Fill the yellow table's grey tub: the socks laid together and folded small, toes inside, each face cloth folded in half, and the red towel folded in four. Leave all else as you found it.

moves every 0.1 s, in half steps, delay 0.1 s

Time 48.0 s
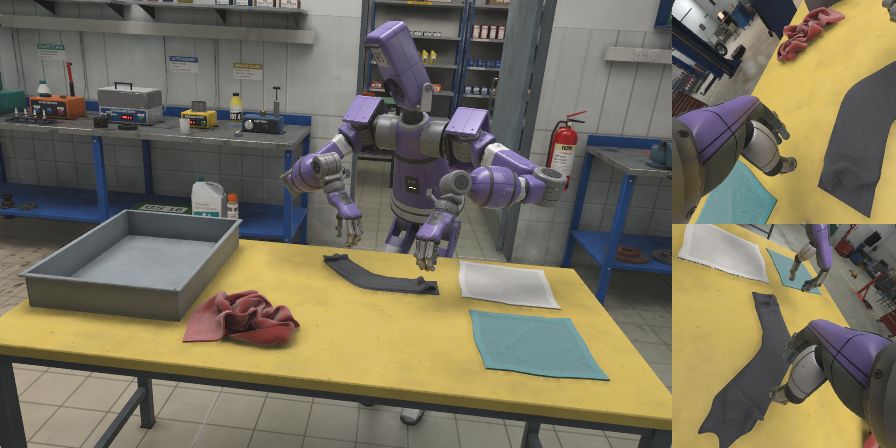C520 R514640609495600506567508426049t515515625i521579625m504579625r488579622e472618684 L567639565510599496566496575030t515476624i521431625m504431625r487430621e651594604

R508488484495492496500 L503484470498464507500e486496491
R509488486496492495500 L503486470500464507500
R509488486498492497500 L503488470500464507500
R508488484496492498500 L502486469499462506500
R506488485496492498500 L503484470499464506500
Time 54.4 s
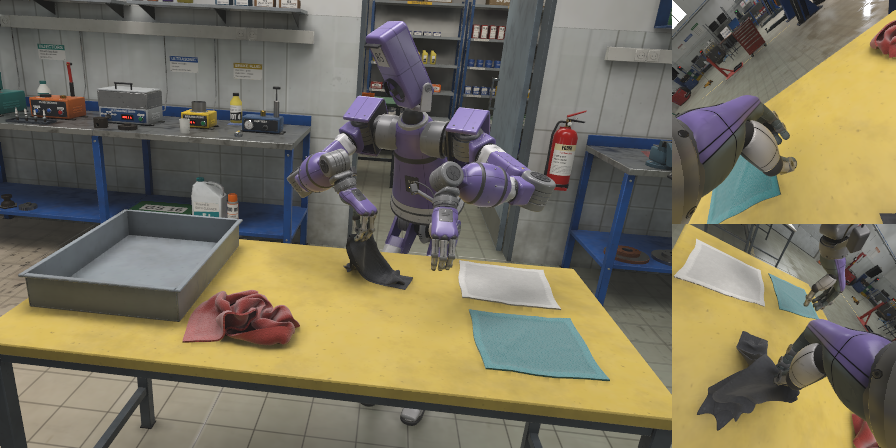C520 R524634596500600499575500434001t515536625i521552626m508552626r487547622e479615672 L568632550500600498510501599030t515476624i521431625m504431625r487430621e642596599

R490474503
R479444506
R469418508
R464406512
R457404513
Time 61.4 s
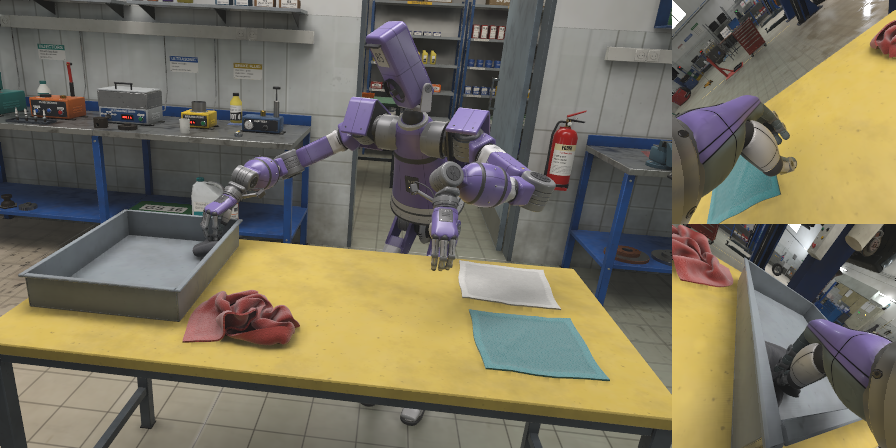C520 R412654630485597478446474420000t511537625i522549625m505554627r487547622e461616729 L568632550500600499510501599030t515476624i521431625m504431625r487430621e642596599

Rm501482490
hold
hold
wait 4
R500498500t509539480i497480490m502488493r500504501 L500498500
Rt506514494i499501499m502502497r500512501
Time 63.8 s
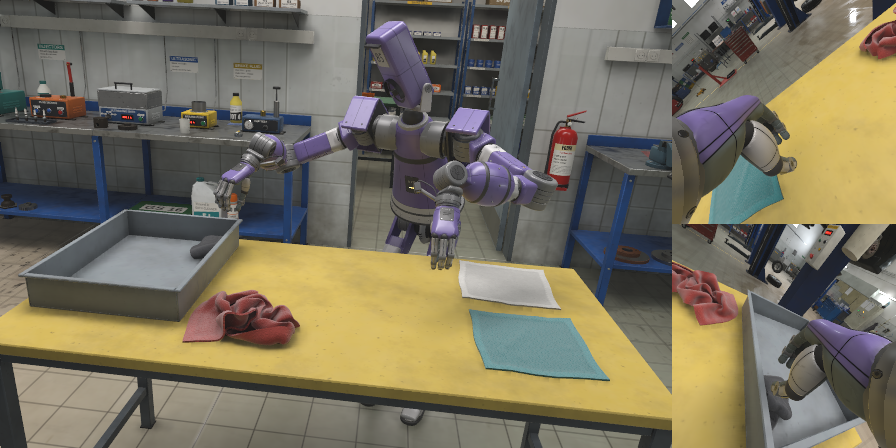C520 R432626623487597482443478421030t515524624i521569625m504569625r487570621e458612720 L568630550500600498521502598030t515476624i521431625m504431625r487430621e644595600

R603498454505504496500 L499494496500516500500
R603500454505504496500e517516427 L502494496501516502500
R605500456506502495500 L502496496501516502500
R603498457506502495500 L499494496500516500500
R603498454505504496500 L499494496500516500500
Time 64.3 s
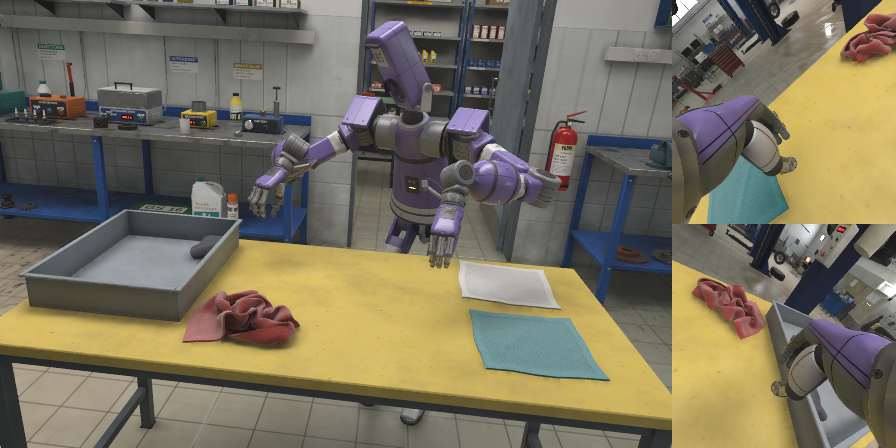C520 R460626611491599487440484422030t515524624i521569625m504569625r487570621e464616700 L568629549499600498536502593030t515476624i521431625m504431625r487430621e646594601

R603498454505504496500 L500494497500516500500e508488501
R602500456505502496500 L500494497500516500500
R601500459505502496500 L500492497500516500500
R603498457505504496500e553494420 L499494496500516500500
R602498456506504495500e558488424 L499494496500516500500
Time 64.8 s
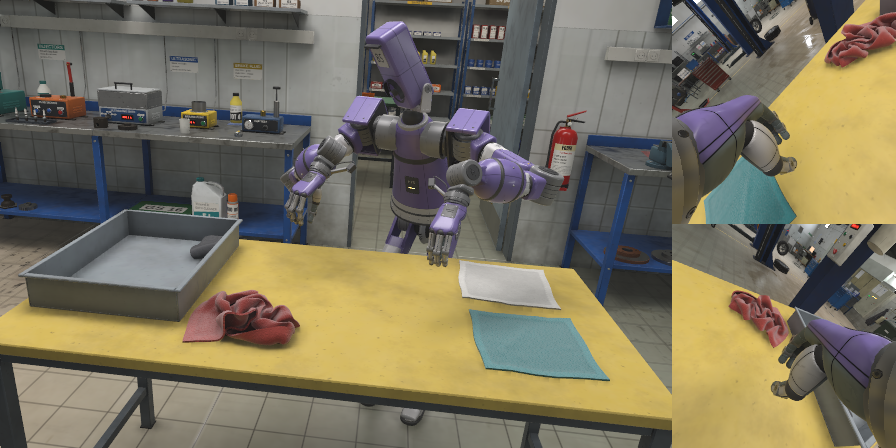C520 R488625599494599492437490423030t515524624i521569625m504569625r487570621e477618677 L568627548499600499550502587030t515476624i521431625m504431625r487430621e648591601

R602498456506502495500e555478426 L500494497500516500500
R605500456505502496500e545462431 L500494497498516501500
R600500457505502496500e536448435 L500496497501516502500
R597498459504502495500e539438438 L500494497501514502500
R580498467502504496500e534444452 L500496497500512500500
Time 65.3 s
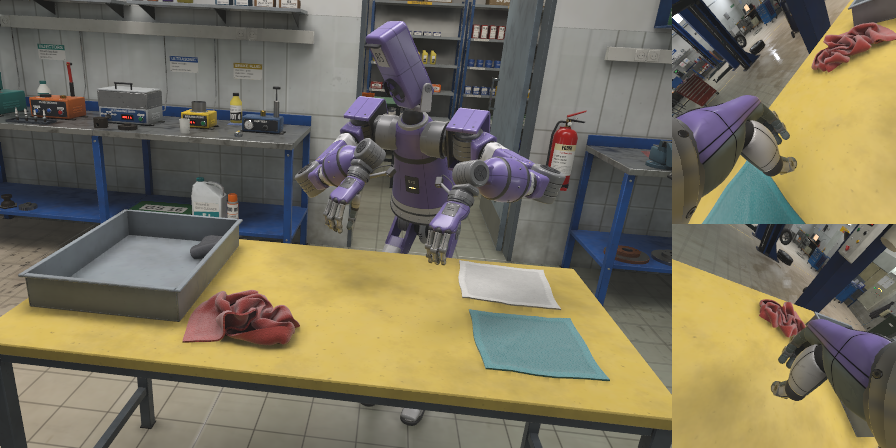C520 R516625588497600497434496425030t515524624i521569625m504569625r487570621e489607659 L568626547499600499562502578030t515476624i521431625m504431625r487430621e649591602

R559498475502502496500e526452465 L500496497500510500500
R530500487e514474482
hold
hold
R499500498
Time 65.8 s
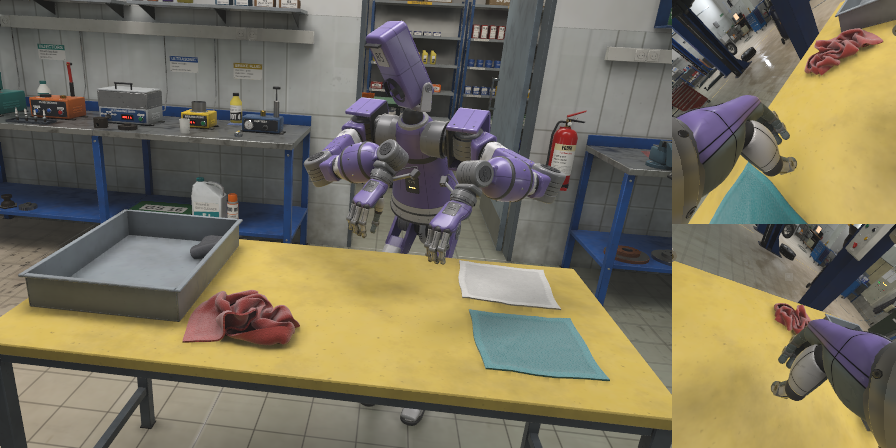C520 R527625584499600499433498425030t515524624i521569625m504569625r487570621e493600654 L568625547499600499567502575030t515476624i521431625m504431625r487430621e649590602

hold
R500500500 B499500501
B496500508
B489499520
B482498535
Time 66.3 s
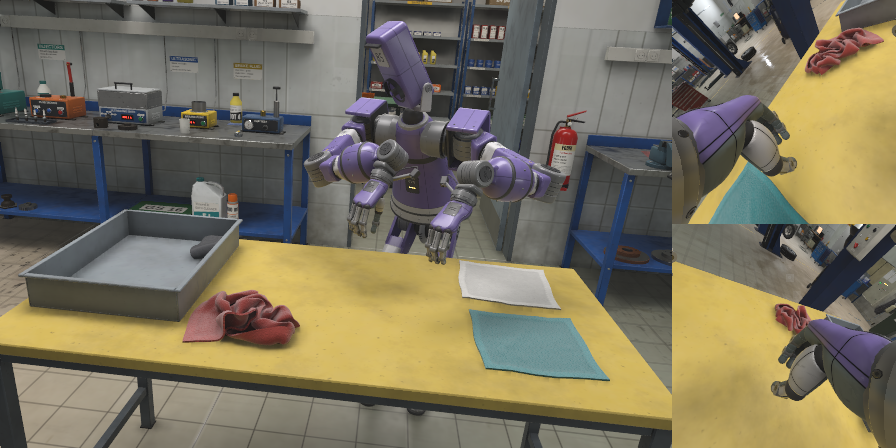C520 R529625583499600499435499424030t515524624i521569625m504569625r487570621e495600653 L571625547499600499565501576030t515476624i521431625m504431625r487430621e653590605

B474498548
B468497559
B465496565
B463495571
B461495575
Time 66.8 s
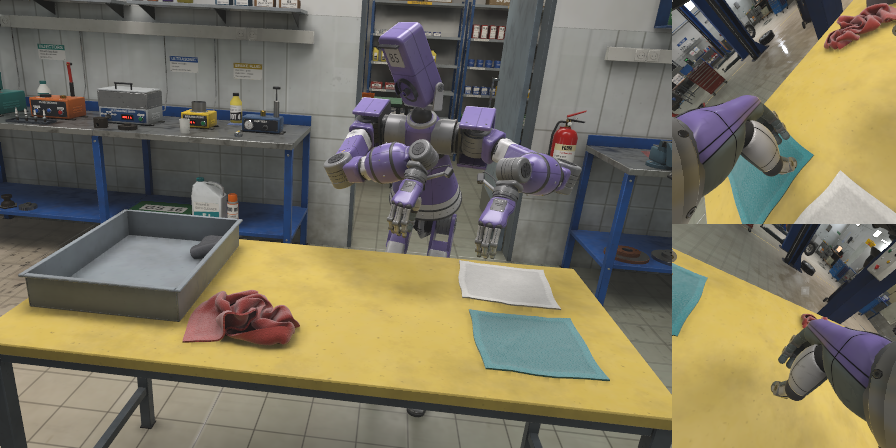C520 R562625590499600499451498413030t515524624i521569625m504569625r487570621e516600652 L610625563499600499549502587030t515476624i521431625m504431625r487430621e680590640

B462495573
B465496567
B468496560
B473497551
B480498539
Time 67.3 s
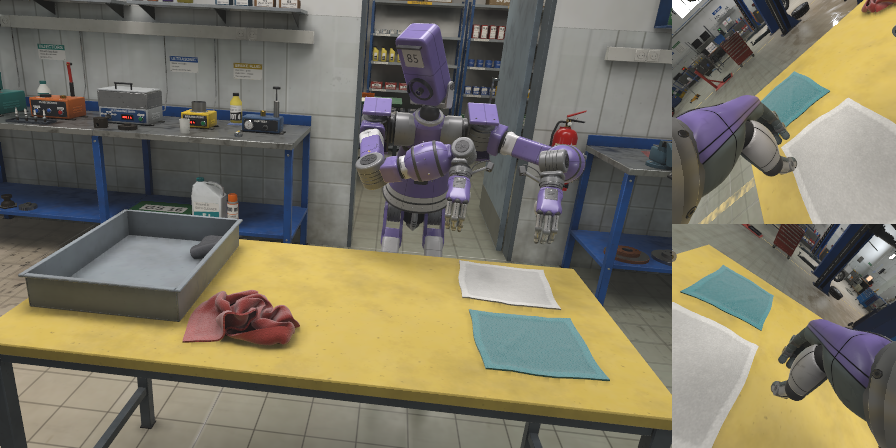C520 R599625608500600498475498403030t515524624i521569625m504569625r487570621e538600656 L653625594499600498525502597030t515476624i521431625m504431625r487430621e701590684

B487499526
B494500512
hold
hold
hold
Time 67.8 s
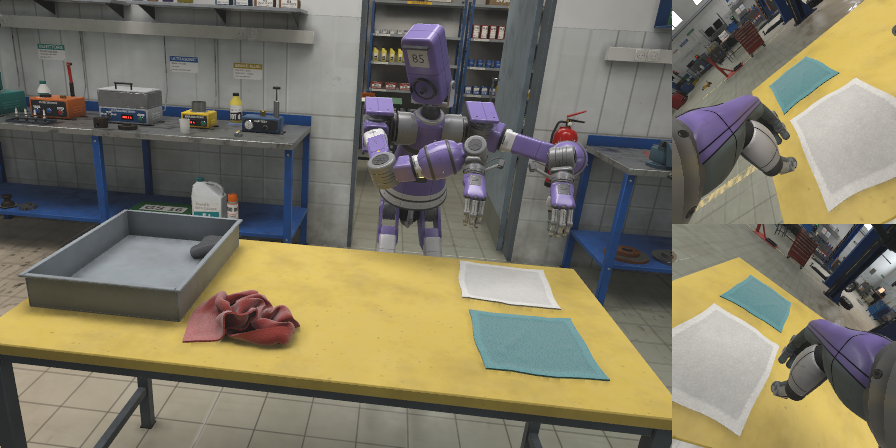C520 R608625614500600498481498402030t515524624i521569625m504569625r487570621e543600657 L662625604499600498519502598030t515476624i521431625m504431625r487430621e704590692

hold
hold
hold
hold
R498524487e490494497 L498524487
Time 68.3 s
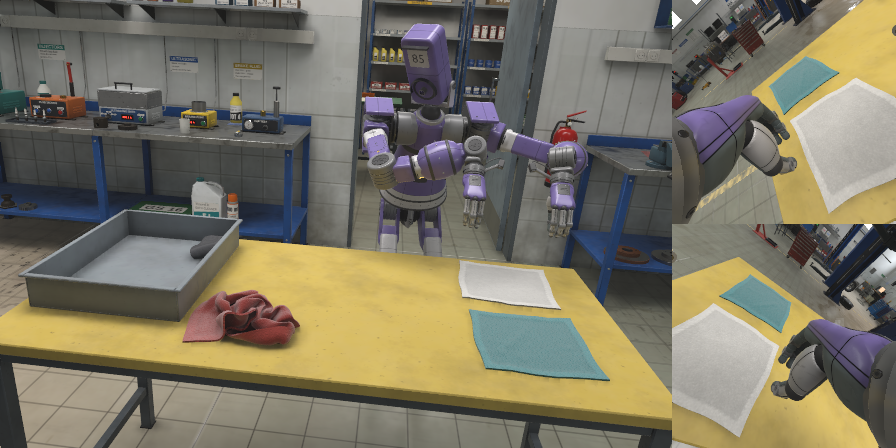C520 R608625614500600498481498402030t515524624i521569625m504569625r487570621e543600657 L662625603499600499519502598030t515476624i521431625m504431625r487430621e704590692

R495552474e484500499 L497552472
R490578460e489516506 L494578459
R488590454500502500500e496530511 L491590452
R489594456e501534512 L492592453499502498500
R491588462 L494590459
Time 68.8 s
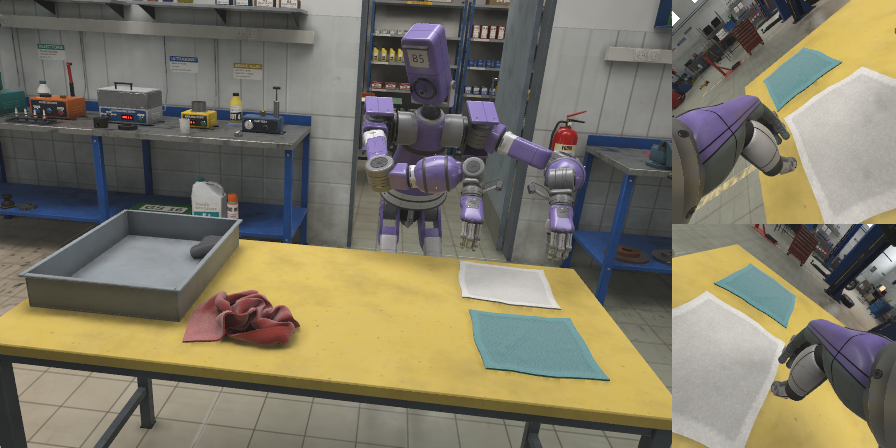C520 R606645604499600499480499402030t515524624i521569625m504569625r487570621e541605658 L661645593499600499519501598030t515476624i521431625m504431625r487430621e697598685

R494576472 L496578471
R497568482 L497568482
R500554493 L500554493
R500546500 L499544498
R500524500 L498524501
